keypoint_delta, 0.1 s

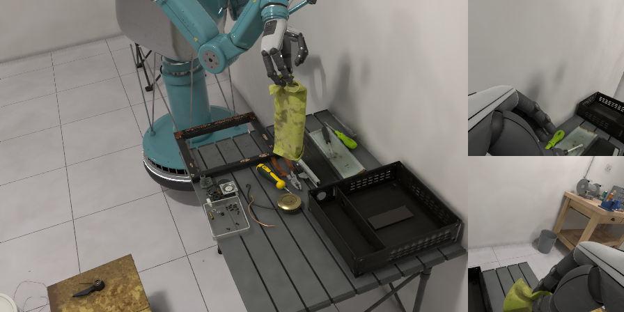R 71 556 977, 29 92 -27, -55 -7 -83, 0, tips 12 38 125, 21 50 126, 3 53 128. L 109 690 1319, -7 61 -79, -99 5 13, 20, tips 15 -29 124, 21 -64 125, 4 -64 125. Camera 906, -6 62 78, 100 10 0

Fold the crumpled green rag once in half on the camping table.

R493492466511495502507499505t508540479i498476487m502483491 L500500500i500500500m500500500
